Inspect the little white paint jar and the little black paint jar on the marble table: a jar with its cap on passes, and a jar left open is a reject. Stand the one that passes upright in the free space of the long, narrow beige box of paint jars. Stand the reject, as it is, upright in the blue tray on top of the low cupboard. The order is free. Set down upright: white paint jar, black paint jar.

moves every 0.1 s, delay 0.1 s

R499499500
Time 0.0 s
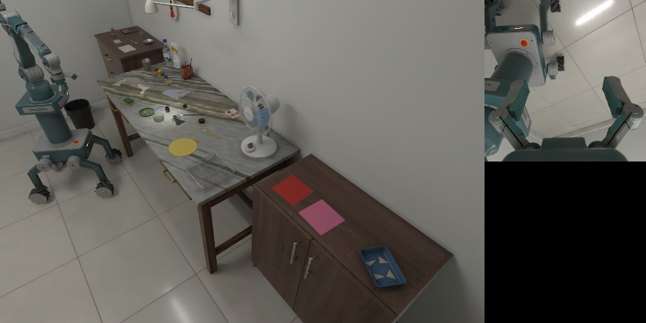C542 R232731660500600500513500401070

B501498502
B505492507
B511483514
B518473522
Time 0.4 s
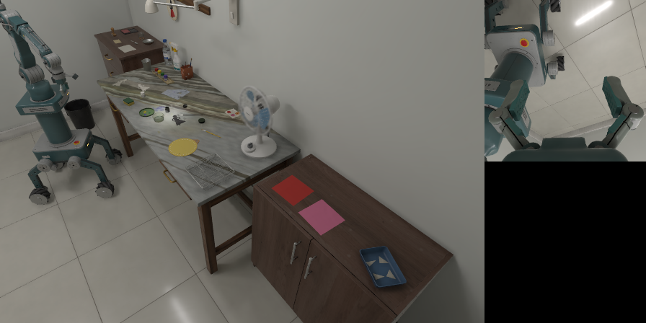C542 R234731660500600500514500401070

B523465529
B527459534
R500499498 B530455539
B534451544
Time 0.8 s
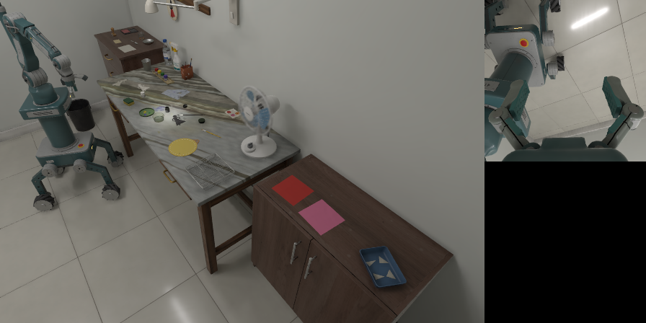C542 R252731654500600500523500403070

B537448546
B539446548
B539445549
B539445549
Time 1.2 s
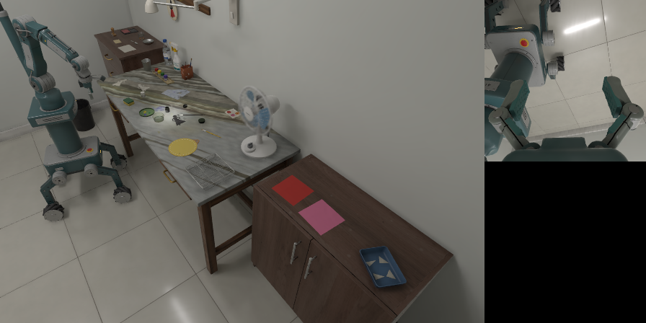C542 R280731649500600500536500407070

B538446548
B536449545
B532453541
B528458537
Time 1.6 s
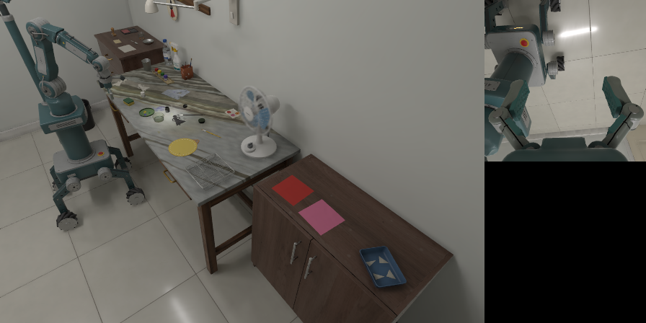C542 R309731649499600500549500413070

B524464531
B519472525
B514480518
B508488511
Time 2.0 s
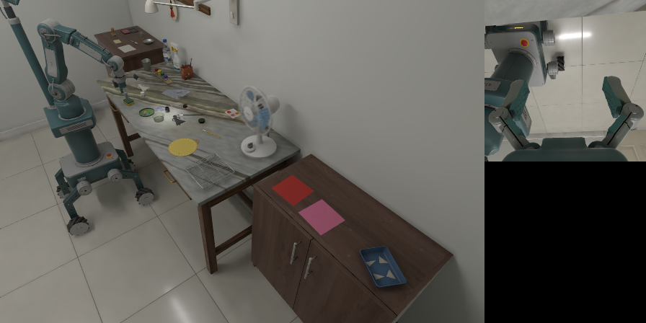C542 R327731650499600500557501418070

B503495504
hold
hold
hold
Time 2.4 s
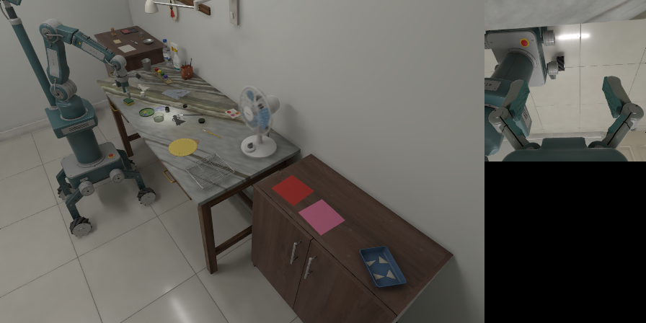C542 R329731651500600500558500418070

hold
hold
hold
hold
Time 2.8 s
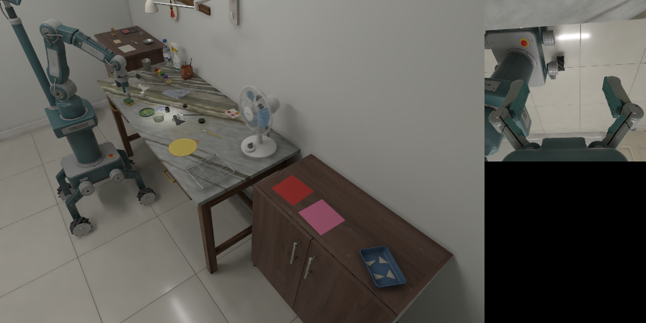C542 R329731651500600500558500418070

hold
R498501506500500500488
R497505514501500499500
R495510526501500498500
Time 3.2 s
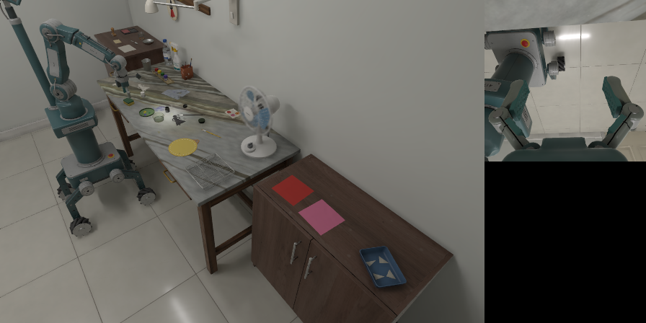C542 R329732653500600500558500418069

R493514537502499498500
R492516544502499497500
R492518547502499497500
R491519549503499497500
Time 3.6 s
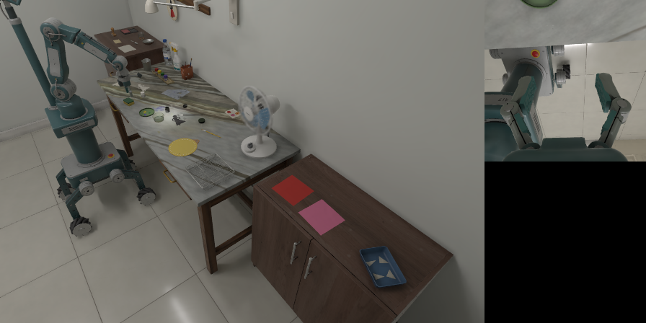C542 R326739669503600502559500419058

R491519549503499497500
R491519549503499497500
R491519550503499497500
R491519549503500497500
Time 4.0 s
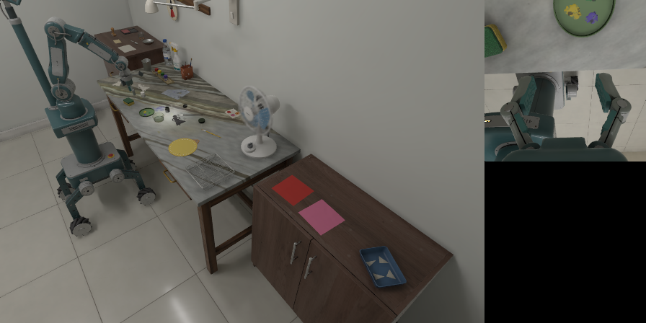C542 R323748691507600506560500420058

R491519549503500497500
R491520549503499497500
R491519549503499497500
R492519549503499497500
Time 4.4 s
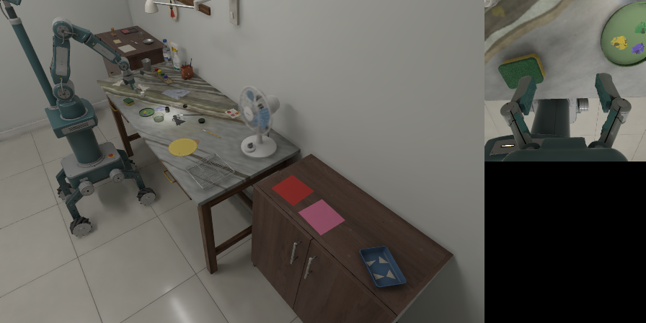C542 R319757712512599509560500420058

R492519549503499496500
R492518546503499497500
R492515541503499498500
R495511530502499498500
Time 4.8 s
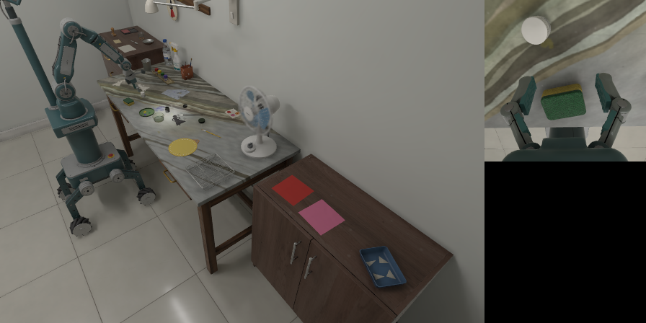C542 R316765733516598512561500421058

R497506519
R499502509501500499500
hold
hold
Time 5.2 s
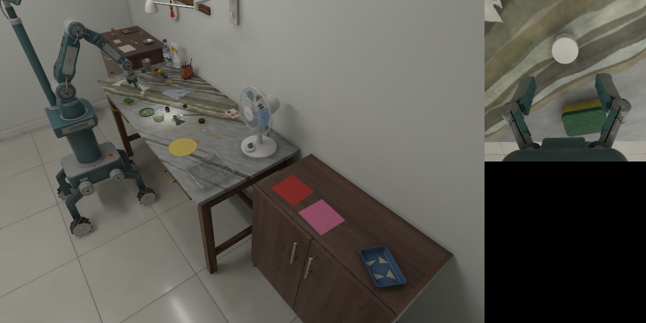C542 R315768740518598513562500421058

hold
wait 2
R499497497
hold
hold
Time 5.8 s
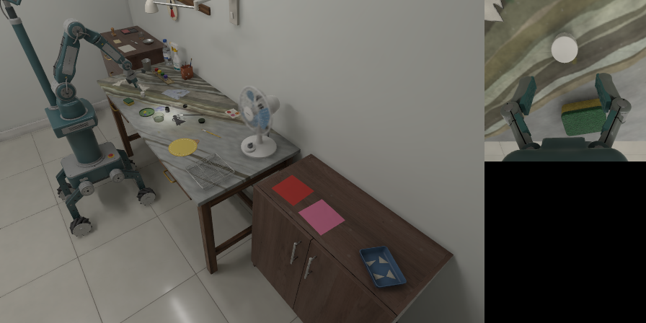C542 R315768740518597514562500421058

hold
R503503501
R506509504
R508518506
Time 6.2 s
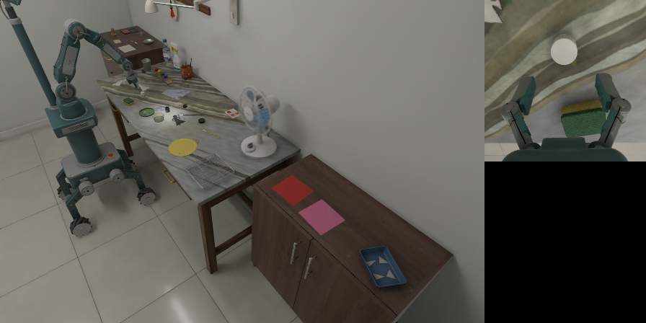C542 R316769740518597514562500421058

R509523506
R507521504
R504514502
R501506500
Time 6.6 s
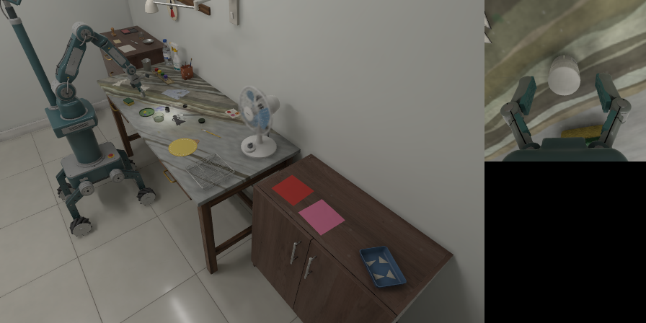C542 R319778743517598513562500421058

hold
hold
R500498499500500500460
R500498499500500500460
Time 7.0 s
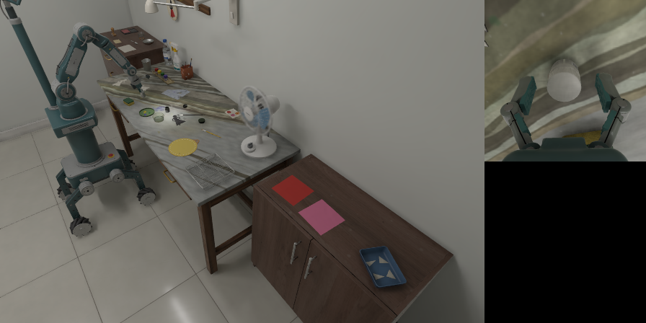C542 R319780743518597514562500421058

R500499499500500500460
R499499499501500500460
R499499499501500500465
R500499499500500500500
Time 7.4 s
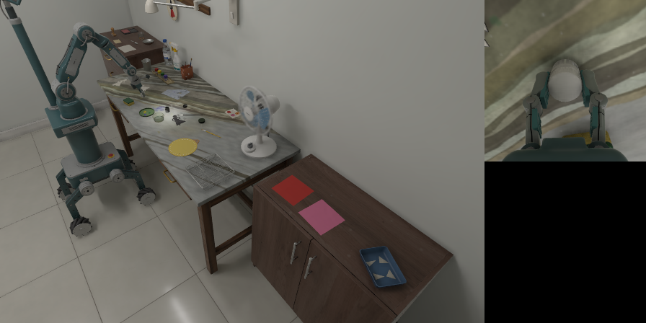C542 R319779743518597514562500421029

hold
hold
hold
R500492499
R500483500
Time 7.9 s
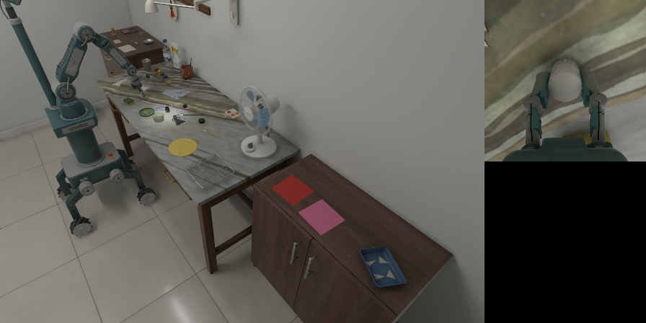C542 R319779743518597514562500421029

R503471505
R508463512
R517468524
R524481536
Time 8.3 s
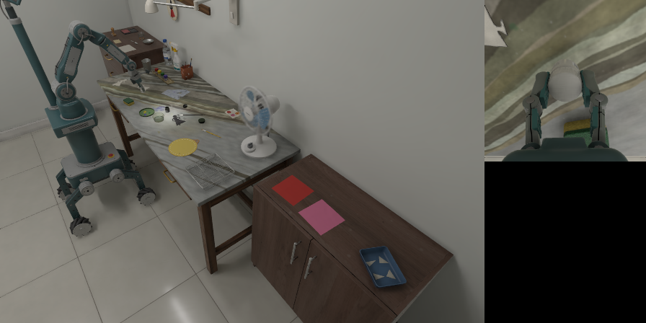C542 R321769746518597514562500421030

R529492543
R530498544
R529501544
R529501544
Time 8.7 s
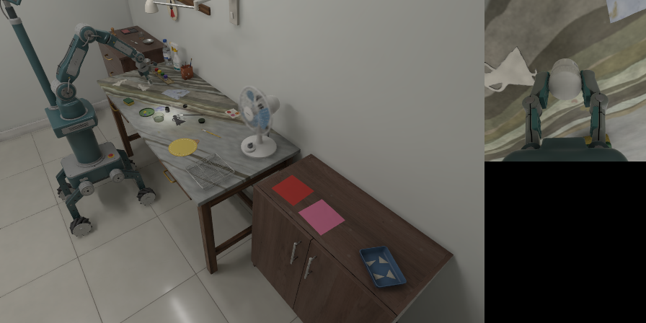C542 R333764763517598513562500421030

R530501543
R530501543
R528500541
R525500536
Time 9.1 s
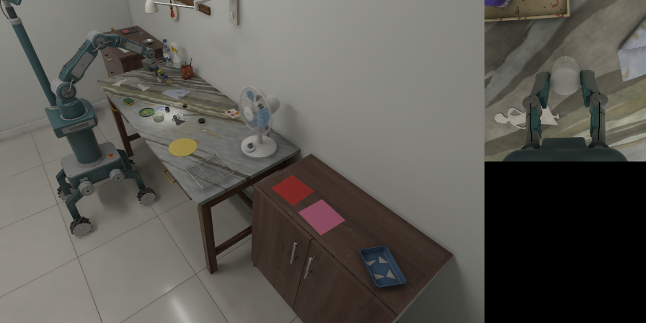C542 R346765783517598513562500421029

R519500527
R511499516
R505498507
hold
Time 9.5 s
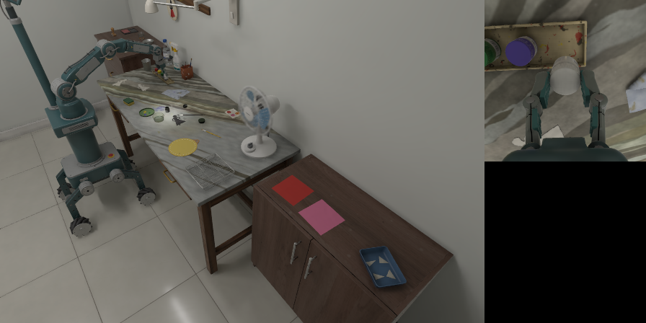C542 R355766795517598514562500421029

hold
hold
R504501501
R508506504
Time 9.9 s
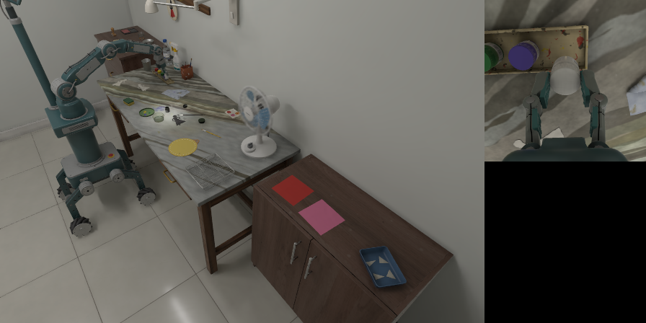C542 R355766796518597514562500421029

R506515503
R503521501
R501518500
R500512499
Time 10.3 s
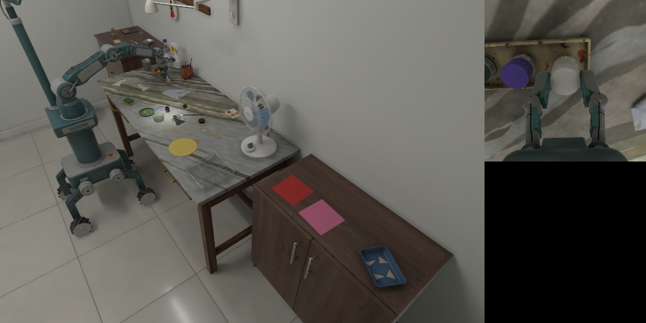C542 R358774798517598514562500421029

R500504499
hold
hold
R500500498500500500513
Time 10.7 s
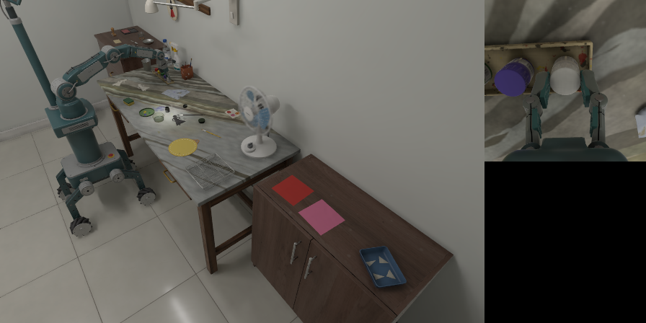C542 R358776798518597514562500421029

hold
hold
R499498499
hold
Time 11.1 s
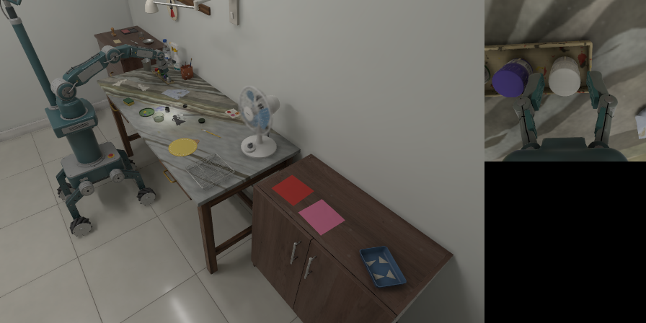C542 R358776798518597514562500421042

hold
hold
R500491499
R500484498
R500474493
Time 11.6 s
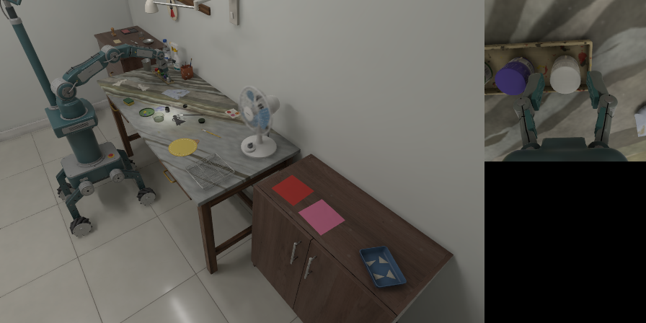C542 R358774798518597514562500421042

R501470485500501500516
R503478470500504500500
R504492455500507500500
R504499447501508499500
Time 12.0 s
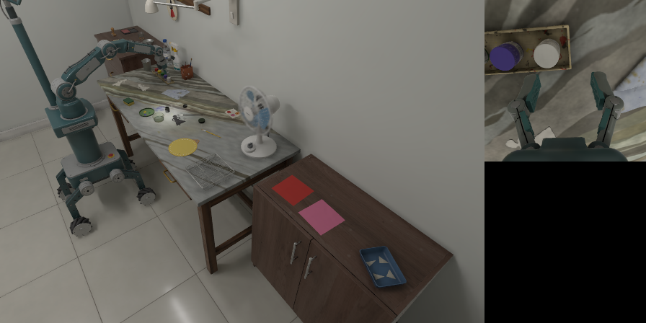C542 R359766788518597513559500419056

R504500446500508499500
R504500446500507500500
R505500447500507500500
R505500447500507500500
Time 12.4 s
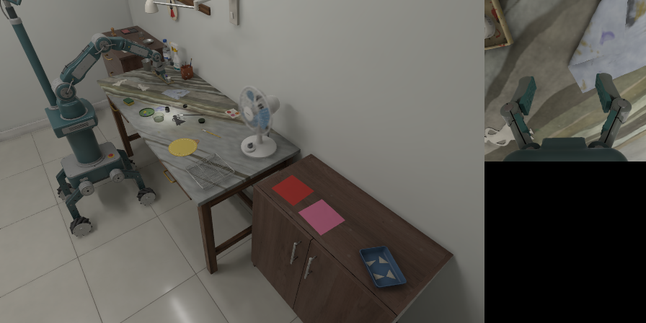C542 R360766765521597512549500413058

R504501448500507500500
R504500448500507499500
R504500447500507499500
R505500446500507500500
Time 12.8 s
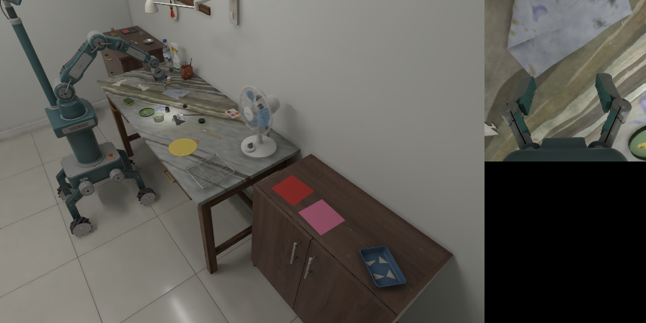C542 R362767743523597510539500408058

R505501447500507500500
R504501448500507500500
R504500448500507499500
R504500447499507499500
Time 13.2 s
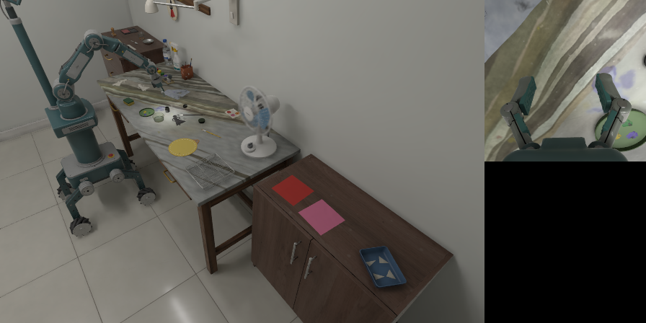C542 R364768720524597508530501404058

R504500448499507500500
R504501451500507500500
R503501456500506499500
R502500468500505499500
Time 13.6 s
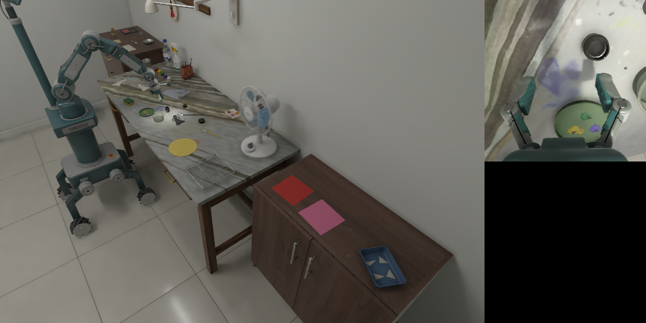C542 R366769698525597505520500402058

R501499480500503500500
R500498491
hold
hold
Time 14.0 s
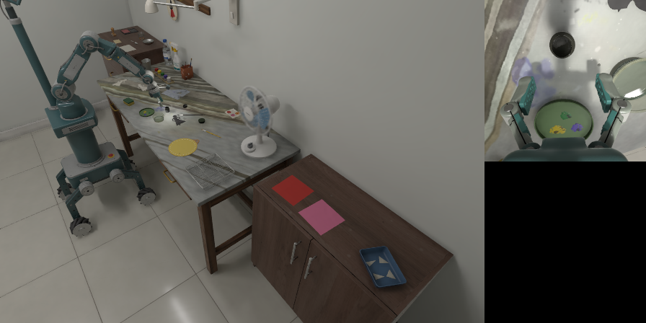C542 R366769691525597504516500401058

hold
R499499500
hold
R498499501
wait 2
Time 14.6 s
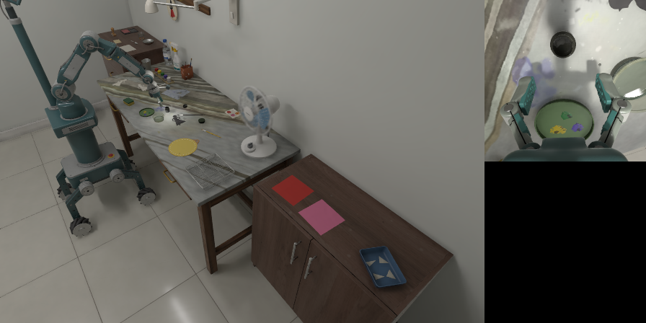C542 R366769691525597504516500401058

hold
R503503500
R508509501
R511517502
R512522503
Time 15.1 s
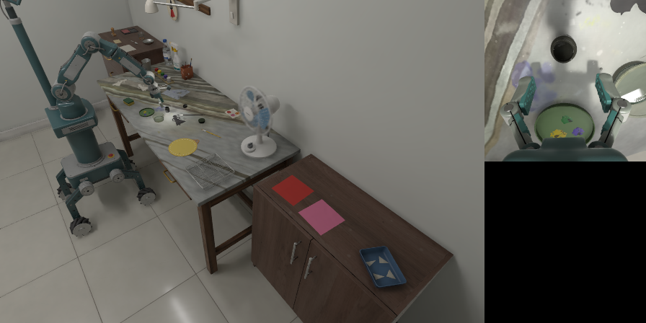C542 R368771692525597504516500401058

R510521502
R505514501
R501506500
hold
